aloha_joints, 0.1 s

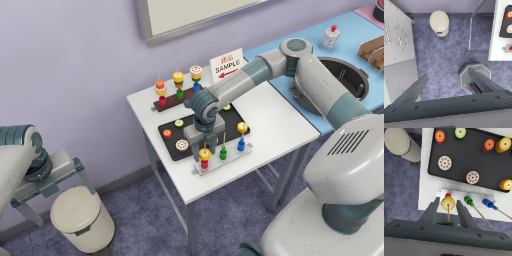R joints 90 23 -94 113 -92 86 98, 513 -38 91, 0 0 -100, -14 -99 0, 54. L joints -21 128 23 112 123 -75 32, 496 416 295, 0 0 -100, 0 -100 0, 128. Torso joints 662. Base. Camera 20 338 1014, 52 -35 -78, -59 -81 -3
[-0.368, 2.242, 0.403, 1.947, 2.143, -1.311, 0.561, 1.00, 1.574, 0.398, -1.648, 1.974, -1.604, 1.499, 1.714, 0.42, 0.662, 0.000, 0.000, 0.000]

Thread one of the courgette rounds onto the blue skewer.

[-0.369, 2.243, 0.403, 1.947, 2.142, -1.310, 0.561, 1.00, 1.580, 0.397, -1.639, 1.869, -1.586, 1.507, 1.613, 0.42, 0.662, 0.000, 0.000, 0.000]
